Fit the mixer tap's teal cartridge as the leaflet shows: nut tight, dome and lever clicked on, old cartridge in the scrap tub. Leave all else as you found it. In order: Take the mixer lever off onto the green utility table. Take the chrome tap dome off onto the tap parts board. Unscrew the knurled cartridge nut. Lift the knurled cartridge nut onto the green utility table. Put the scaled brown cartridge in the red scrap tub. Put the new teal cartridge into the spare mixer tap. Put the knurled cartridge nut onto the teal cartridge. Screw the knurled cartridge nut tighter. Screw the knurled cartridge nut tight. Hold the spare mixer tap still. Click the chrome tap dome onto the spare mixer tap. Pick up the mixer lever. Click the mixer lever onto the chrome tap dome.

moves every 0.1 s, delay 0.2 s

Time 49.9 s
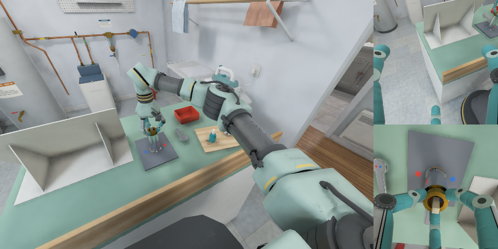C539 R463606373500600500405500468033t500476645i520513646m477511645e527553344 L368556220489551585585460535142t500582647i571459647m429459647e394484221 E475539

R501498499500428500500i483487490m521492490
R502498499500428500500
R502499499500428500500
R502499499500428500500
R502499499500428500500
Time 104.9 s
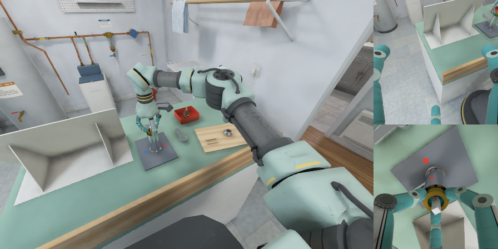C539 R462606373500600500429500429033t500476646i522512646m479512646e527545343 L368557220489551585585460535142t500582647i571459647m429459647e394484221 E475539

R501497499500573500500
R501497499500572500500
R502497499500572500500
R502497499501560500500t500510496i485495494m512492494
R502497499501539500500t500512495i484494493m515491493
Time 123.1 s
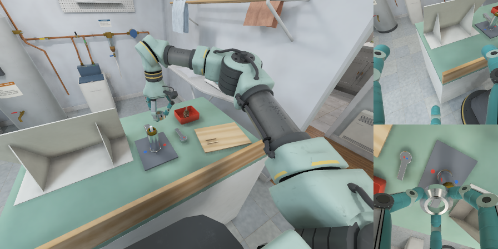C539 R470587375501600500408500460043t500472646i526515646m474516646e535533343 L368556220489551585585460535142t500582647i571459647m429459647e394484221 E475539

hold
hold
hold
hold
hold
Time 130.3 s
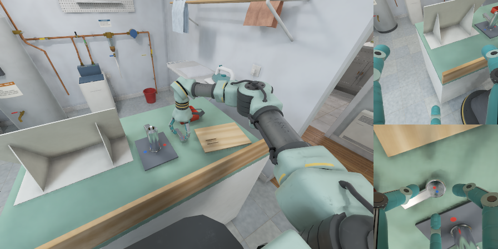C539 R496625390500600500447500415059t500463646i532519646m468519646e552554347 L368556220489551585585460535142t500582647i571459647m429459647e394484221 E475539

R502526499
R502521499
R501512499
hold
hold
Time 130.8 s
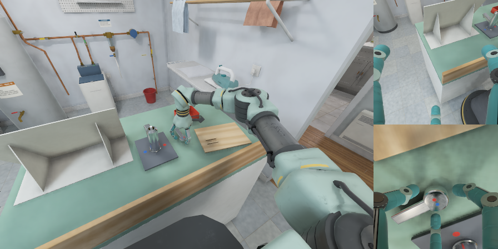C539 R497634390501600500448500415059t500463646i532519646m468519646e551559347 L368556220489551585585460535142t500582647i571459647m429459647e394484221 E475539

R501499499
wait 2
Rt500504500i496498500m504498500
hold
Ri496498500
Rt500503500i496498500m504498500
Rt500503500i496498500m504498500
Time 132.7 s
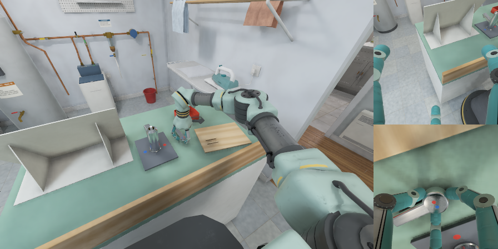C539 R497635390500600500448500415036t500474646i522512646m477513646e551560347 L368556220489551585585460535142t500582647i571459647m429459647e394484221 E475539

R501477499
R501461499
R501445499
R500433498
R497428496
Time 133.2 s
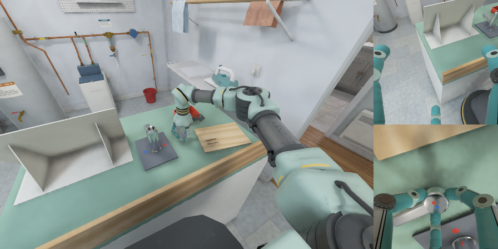C539 R497629390500600500448500415035t500475645i522512646m477513646e552557347 L368556220489551585585460535142t500582647i571459647m429459647e394484221 E475539

R491427493
R481431489
R470437484500501500500
R459446479
R450456475
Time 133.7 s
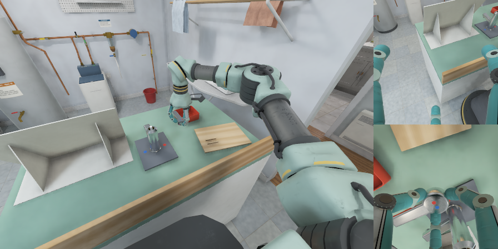C539 R493599388500600500448500415035t500475645i522512646m477513646e549537345 L368556220489551585585460535142t500582647i571459647m429459647e394484221 E475539

R445467472
R442477471
R448486473500500501500
R459493479
R475497486
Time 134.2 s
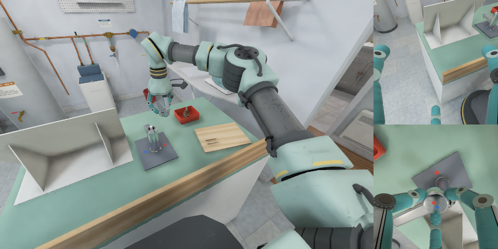C539 R472584378500600500447500415035t500475645i522512646m477513646e531529341 L368556220489551585585460535142t500582647i571459647m429459647e394484221 E475539

R488499492
hold
hold
hold
hold
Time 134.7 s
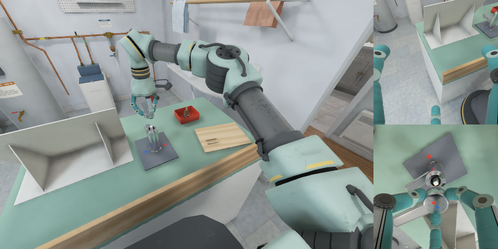C539 R463583373500600500447500415035t500475645i522512646m477513646e525529340 L368556220489551585585460535142t500582647i571459647m429459647e394484221 E475539

R502506499500501500500
R503515499500502500500
R503525499
R503529500500502500500
R503528499
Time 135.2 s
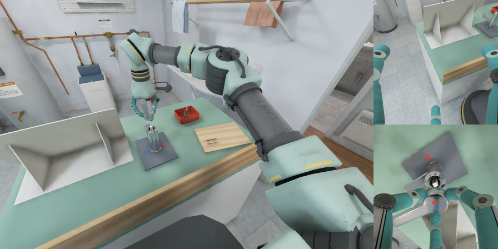C539 R463587373500600500446500416035t500475645i522512646m477513646e526532341 L368556220489551585585460535142t500582647i571459647m429459647e394484221 E475539

R502522499
R502513499
R501505499
hold
hold
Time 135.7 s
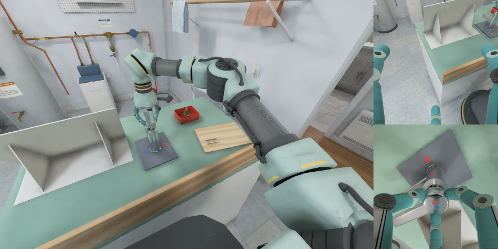C539 R463596373500600500445500417035t500475645i522512646m477513646e527537342 L368556220489551585585460535142t500582647i571459647m429459647e394484221 E475539

hold
R502500499
R502502499
R502505499
R502507499
R502507499
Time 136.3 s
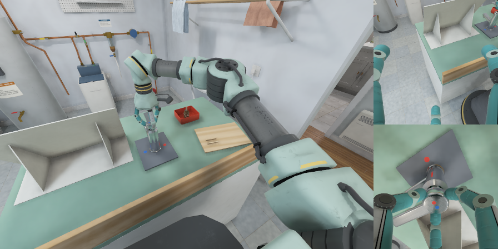C539 R463597373500600500445500417035t500475645i522512646m477513646e527538342 L368556220489551585585460535142t500582647i571459647m429459647e394484221 E475539

R502505499
hold
R502500499
hold
hold
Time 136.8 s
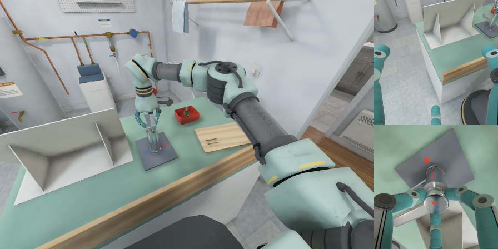C539 R463600373500600500445500417035t500475645i521512646m477513646e527539343 L368556220489551585585460535142t500582647i571459647m429459647e394484221 E475539

R502501499
R502503499
R502506499
R502509499
R502510499
R502511499i469482481
hold
Ri469482480
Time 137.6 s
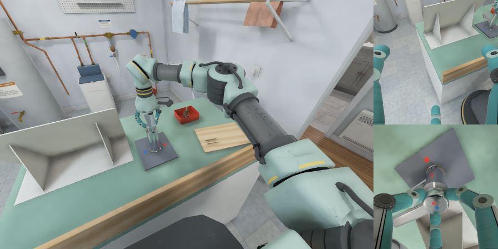C539 R463600374499600501445500417035t500475645i521512645m477513646e527540343 L368556220489551586585460535142t500582647i571459647m429459647e394484222 E475539

R502510499
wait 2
R502508499
R502506499
R502502499
R502499499
R502497499
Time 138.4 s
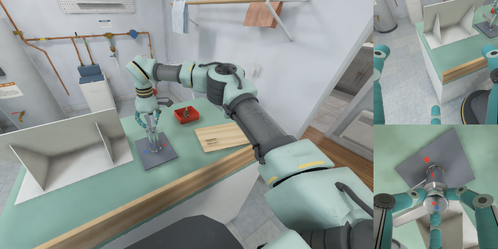C539 R462600374499600500445500417035t500475645i521512645m477513645e527540343 L368556220489551585585460535142t500582647i571459647m429459647e394484222 E475539

R502495499
hold
hold
hold
Rt500513495i482490492m518490492
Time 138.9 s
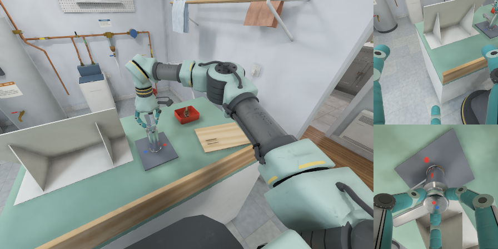C539 R463600373500600500445500417035t500475645i521512646m477513646e527539342 L368556220489551585585460535142t500582647i571459647m429459647e394484221 E475539

Rt500499500i499500500m501500500
Rt500499500i501501500m499501500
R502496499t500498500i502501500m498501500
R502489499t500497499i503501499m498501499
R502480498t500492500i508504500m494503500
R504466496503500503500t500483501i515509500m485509500
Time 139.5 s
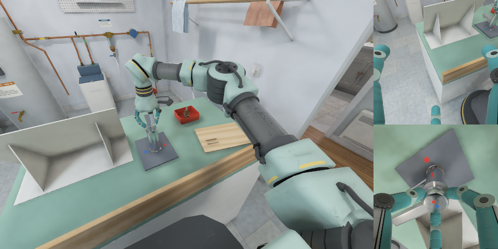C539 R463599373500600500445500417041t500472646i524514646m474514647e527538343 L368556220489551585585460535142t500582647i571459647m429459647e394484221 E475539

R507458493506500506500t500481501i517510500m484510500
R514458488510500511500i513508500
R519465483514500515500t500493500m494504500
R523474480517500518500
R524480478518500519500
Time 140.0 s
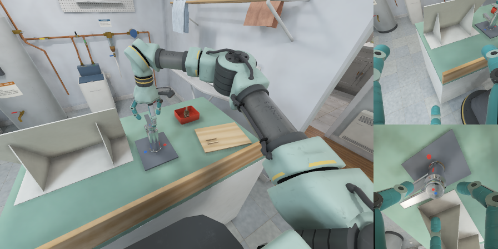C539 R464587372495600506445502417079t500452646i540523646m459524646e534532342 L368556220489551585585460535142t500582647i571459647m429459647e394484221 E475539

R524483477518500520500
R523484476518500520500
R523485476519500520500
R523485477519499520500
R523485477519499520500
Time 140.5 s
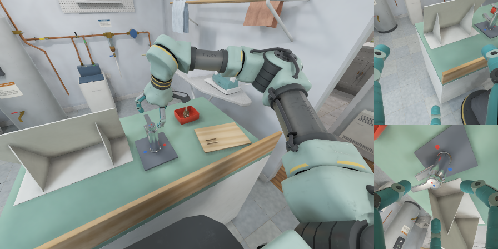C539 R473577364467588533443509418084t500450646i543525646m457525647e565534343 L368556220489551585585460535142t500582647i571459647m429459647e394484221 E475539

R522486478518499519500
R519487480515500517500
R515490485512500513500
R509494490507500508500
R505496495
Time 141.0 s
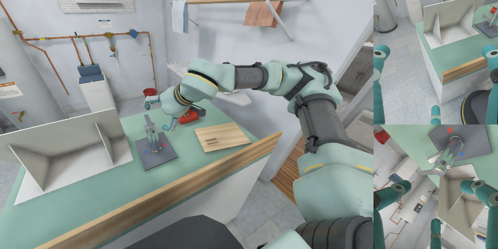C539 R481571356446566553440514421084t500450646i543525646m457525647e582540339 L367556220489551585585460535142t500582647i571459647m429459647e393484221 E475539

hold
hold
hold
hold
hold
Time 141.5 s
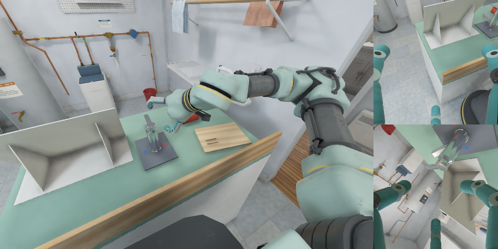C539 R482570354443561555440515422084t500450646i543525646m457525647e584541339 L367556220489551585585460535142t500582647i571459647m429459647e394484221 E475539

hold
hold
hold
hold
hold
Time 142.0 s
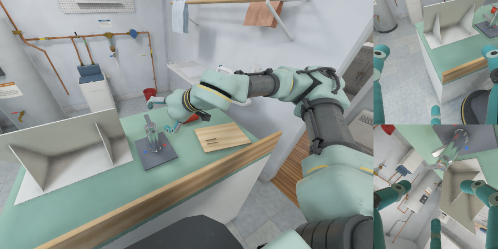C539 R482570354443561555440515422084t500450646i543525646m457525647e584541339 L367556220489551585585460535142t500582647i571459647m429459647e394484221 E475539

done
